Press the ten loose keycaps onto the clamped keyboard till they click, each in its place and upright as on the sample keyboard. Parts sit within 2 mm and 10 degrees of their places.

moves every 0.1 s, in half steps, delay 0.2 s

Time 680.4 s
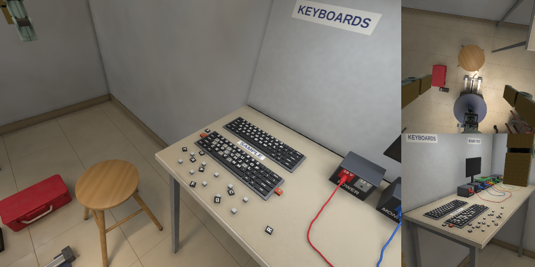C541 R383545402500600500568500426176e330382331

hold
B505500500
B517500500
B532500500
B544500500
B549500500
B544500500
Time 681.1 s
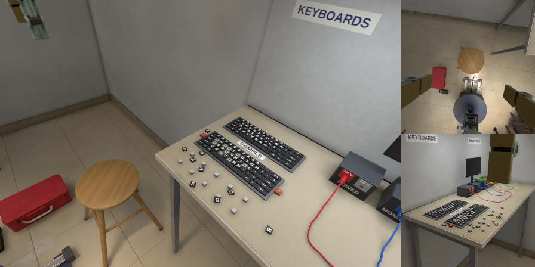C541 R389545408501600501568500426176e335381335

B532500500
B516500500
hold
hold
hold
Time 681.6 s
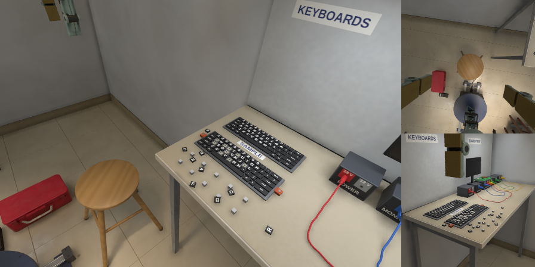C541 R402545420499600500568500426176e350382349

hold
hold
R514504493500500500460
R534512482500500500460
R566522468500500500460
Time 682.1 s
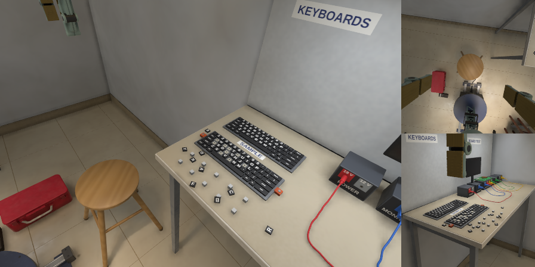C541 R402545418500600500568500426176e349382348

R592530455500500500460
R608536447500500500469
R616538444
R617540442
R618540440
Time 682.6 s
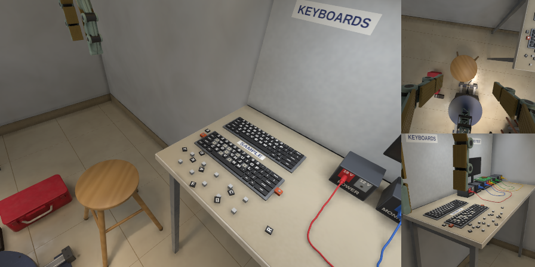C541 R422552409498600500568501427129e361386348

R617538442
R617538442
R617540442
R620540441
R619538443
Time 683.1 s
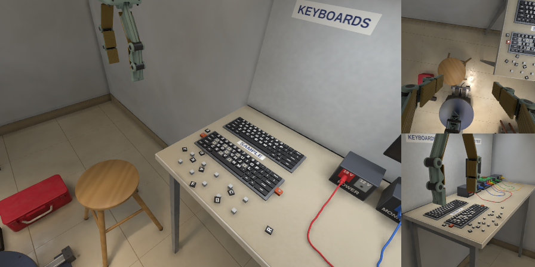C541 R453562393497600500568502427130e383395345

R619538443
R617540442
R618540440
R617540442
R619538443
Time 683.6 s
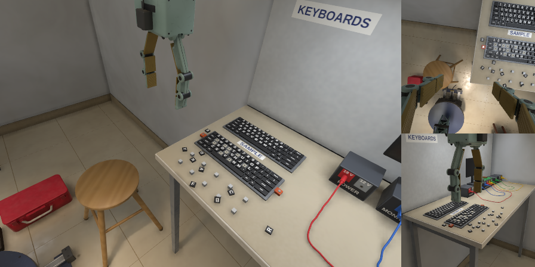C541 R484573378497600500568502427130e405409339

R621540444
R617540442
R612538444
R605534450
R580526463
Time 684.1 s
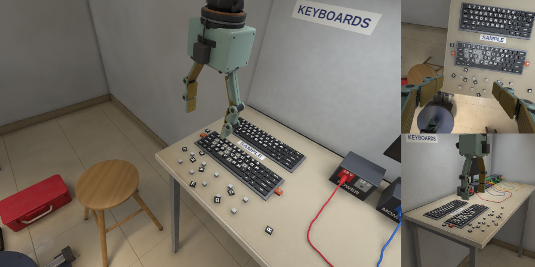C541 R517584362497600500568502427130e429430330

R552518477
R522506490
hold
R499498502
hold
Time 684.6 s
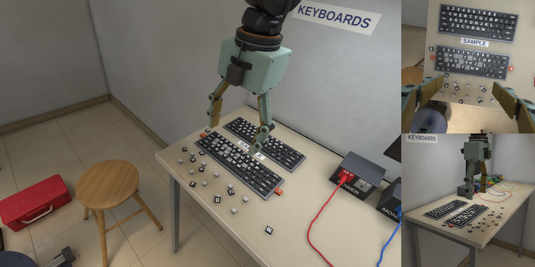C541 R529588356498600500568501427130e436439327

R502502501501502498460
R504510506500500500460
R508524512500500500460
R515548526
R520564535
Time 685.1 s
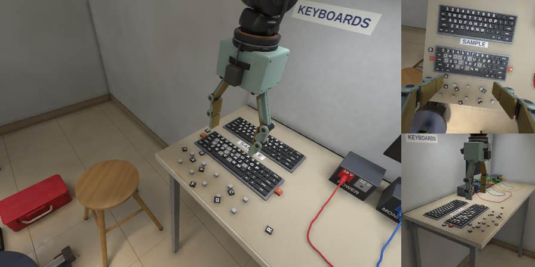C541 R529589357500600500568500427130e436439327

R523576538501500498460
R522574536501500498460
R517554527502500496460
R512536518502500496460
R505520509502500496460
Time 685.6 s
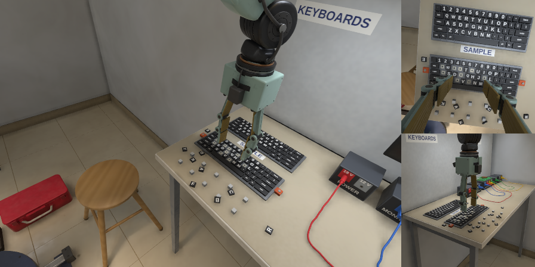C541 R535606365498600500568501426076e442454334

R503518503501498498469
R500516500
R500510500501500498500
hold
hold
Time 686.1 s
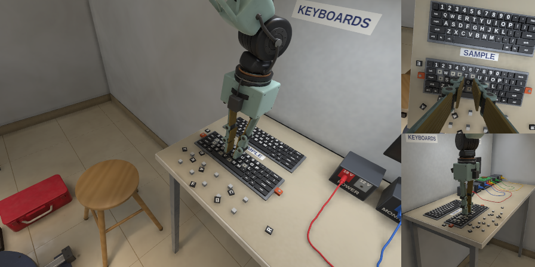C541 R536612367500600500568500427024e444460336

hold
R500504496
R500508496
R502508496
hold
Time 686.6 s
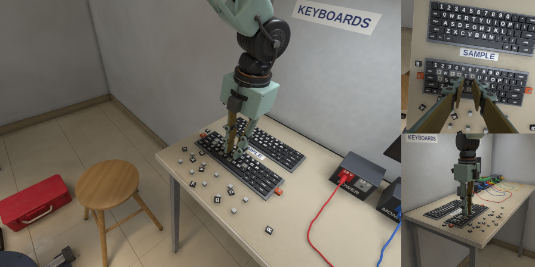C541 R536612367500600500568500427024e444459335

R501500498
R502500496
hold
hold
R499496502
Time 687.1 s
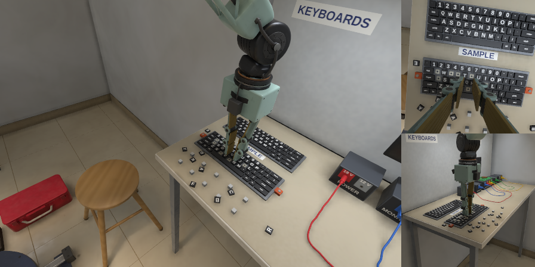C541 R536613366500600500568500427024e445460335

R498492504500500500493
hold
hold
hold
R497500501
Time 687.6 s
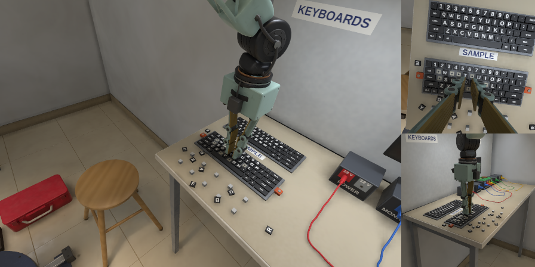C541 R536612366500600500568500427017e445459335

R497500503
R495502507
R496504505
R497506501
R500508500
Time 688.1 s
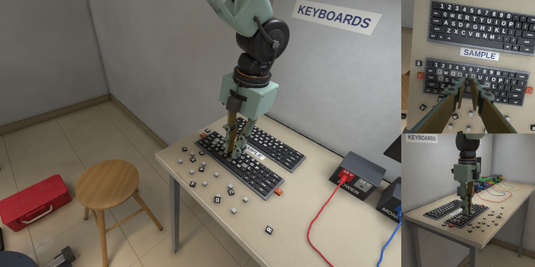C541 R535612367500600500568500427017e444459336

R500508500
hold
R500504500500500500494
hold
hold
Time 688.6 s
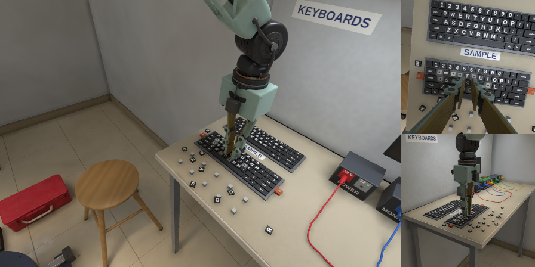C541 R535613367500600500568500427017e444460336

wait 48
R501502498
R501500498
hold
R503498499500500500503
R503498499500500500503
R501496498500500500503
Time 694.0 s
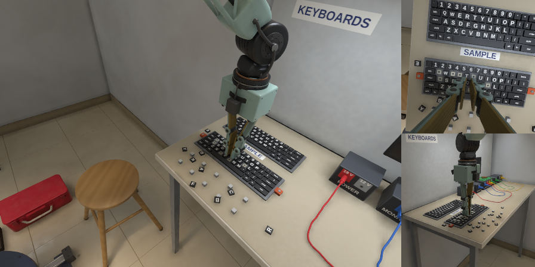C541 R535614367500600500568500427011e445460336

R501494498
R503494499
R503496497
R503498497
R504496495
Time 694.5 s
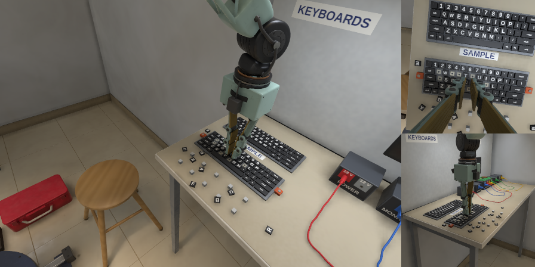C541 R536612366500600500568500427014e445460335

R504496495
R505498493
R505498493
R505498493
R504498495
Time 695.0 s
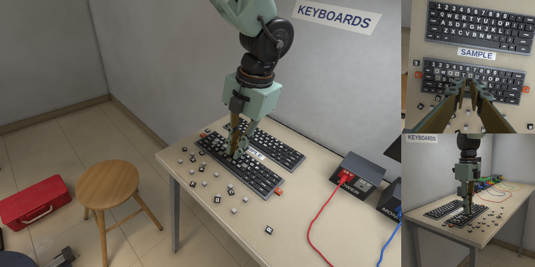C541 R537612365500600500568500427014e445460335

hold
R501500498
R500492500
R500486500
R500488500
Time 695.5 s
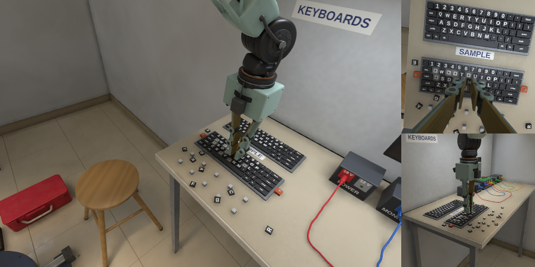C541 R537611364500600500568500427014e445460334

hold
hold
hold
R500500500500512500511
R499500502500528500500
R499498502500552500500
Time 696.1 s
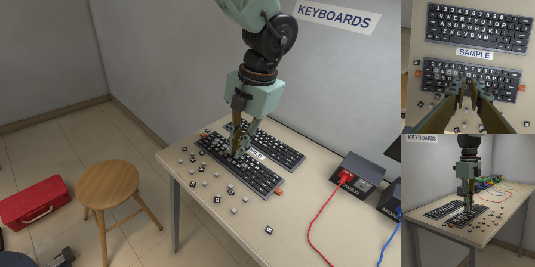C541 R537609364500600500568500427014e445459334

R498496504500572500500
R497496503500582500500
R497496503500584500500
R498496504500584500500
R498496504500584500500
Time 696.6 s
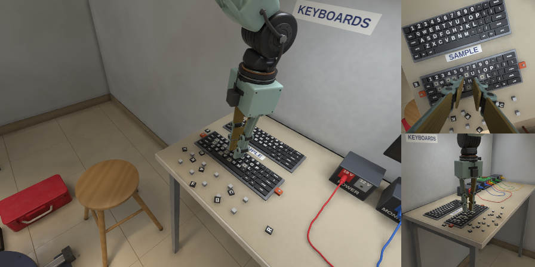C541 R537609365500600500524500403025e444458334

R498496504500582500500
R497496501500582500500
R497496501500576500500
R499498502500556500500
R499502502500534500500
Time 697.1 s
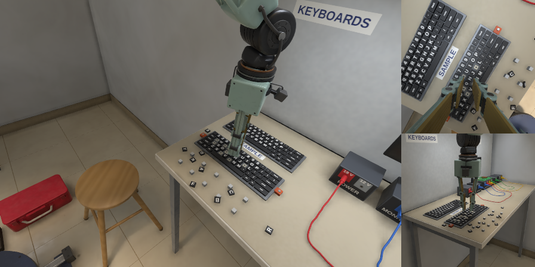C541 R537608366500600500450500414025e444457334

R499514502500516500500
R500522500
R500522500
R500516500
hold
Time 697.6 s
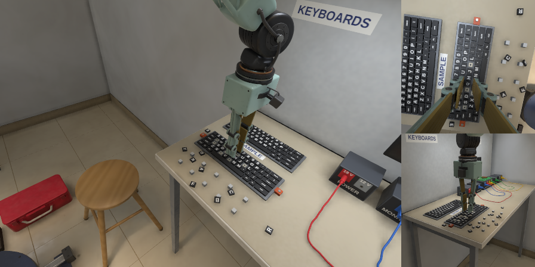C541 R536610366500600500426500432025e444458335

hold
R500500500
hold
R500500500500498500475
R500498500495486496500
R499496502490470493500
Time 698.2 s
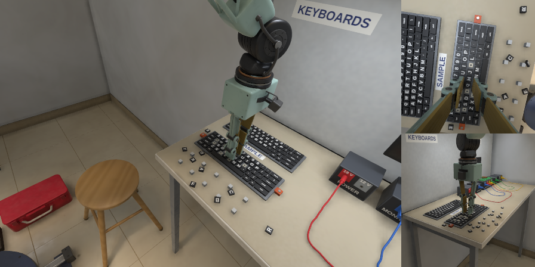C541 R536612366500600500427500432025e445460335

R496494505479448489500
R496492505470430485500
R497488507463422484500
R499488506464428488500
R500494504470446493500
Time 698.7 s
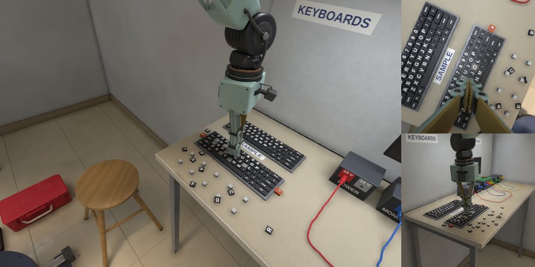C541 R536611366509599489454495411000e441456341

R499500502480468496500
R499508502488486497500
R500514500
R501512498
hold
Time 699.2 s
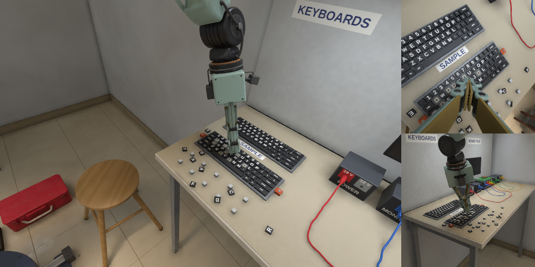C541 R535611368523594475493476403000e436454350

hold
hold
R500504500
R500508500
R500508500
R500506500
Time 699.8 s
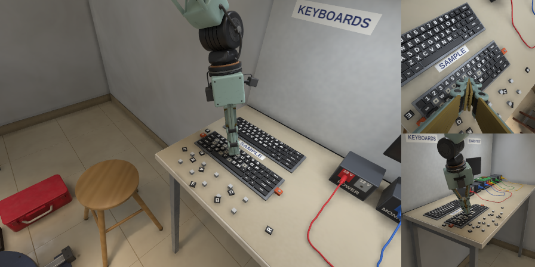C541 R536612367523594475493476403000e436455351

R499504502
R499506502
R497504501
R497504503
hold
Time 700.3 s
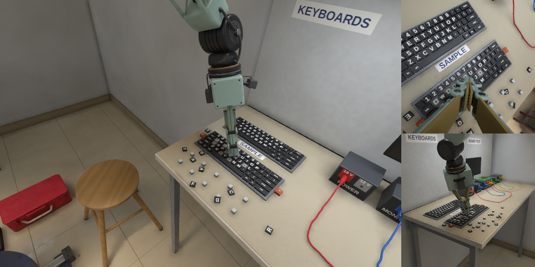C541 R535613367523594474493475403000e436456351

R497506503
R497506503
hold
hold
R499504502
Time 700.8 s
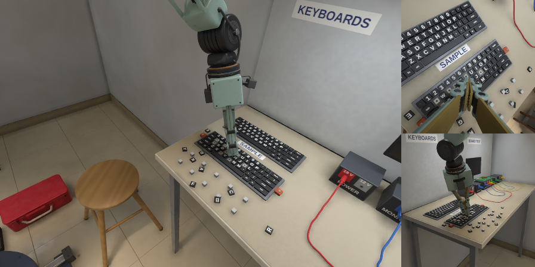C541 R535613368523594475493476403000e436456351

R499500502
R499496502
R500488500
R500480500
R500484500
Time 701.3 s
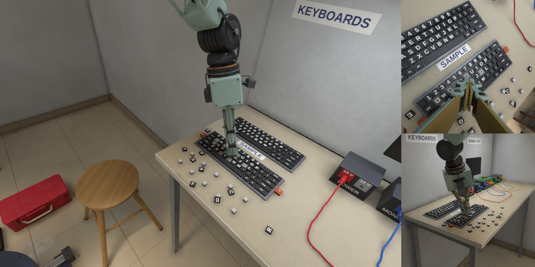C541 R535613368523594474493475403000e436455351

hold
hold
hold
R500498500506510501524
R500498500514524502500
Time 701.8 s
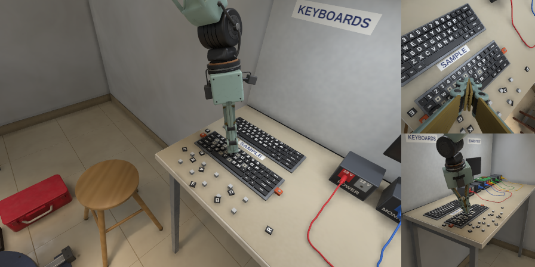C541 R535611368523594475493476403000e435454351

R501496498526548505500
R501496498534566508500
R501496498536576513500
R500496500534576517500
R500498500529558515500
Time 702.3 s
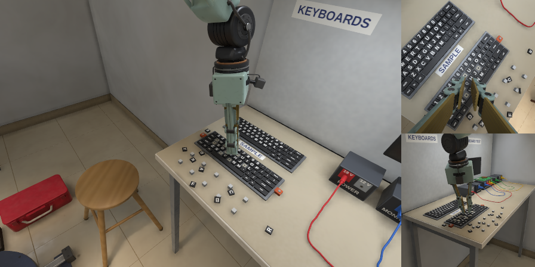C541 R535610368514598484463490408024e438454345

R501502498518538510500
R500508500508518506500
R502514501
R500514500502500501500
R498508499
